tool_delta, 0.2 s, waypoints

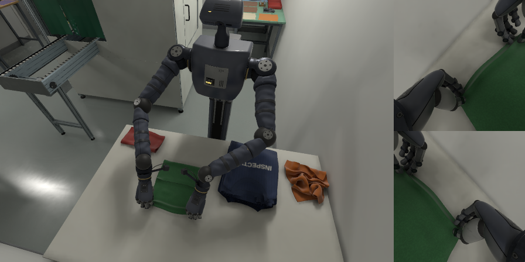R -230 929 352, 0 100 -2, 2 -2 -100, 7, tips 15 34 124, 21 55 126, 4 57 125, -12 56 121, -28 54 110. L -28 928 305, -1 100 -2, 45 2 89, 4, tips 15 -36 125, 21 -56 126, 4 -54 126, -13 -53 122, -28 -55 109. Base. Camera 1767, -1 75 66, 100 1 0

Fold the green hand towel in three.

R500497501500500500493t500506500i500493499m500492500r500492500l501495500 L499503502500500500496t501488497i500511497m500506499r500505500l500505500 B500500500
